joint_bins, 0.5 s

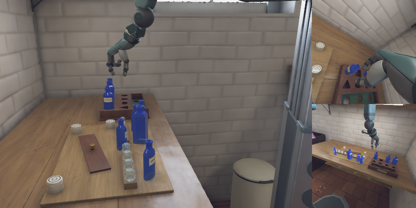R joints 11 63 108 -29 -7, 578 -88 997, 0 -7 -100, 100 -9 0, 21, tips 15 22 125, 16 72 125, 7 44 74. Torso joints 947. Camera 145 840 1159, 28 -92 -28, -96 -29 0

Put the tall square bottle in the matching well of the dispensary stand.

90 118 182 83 118 56 128 128 128 128 128 128 128 128 128 128
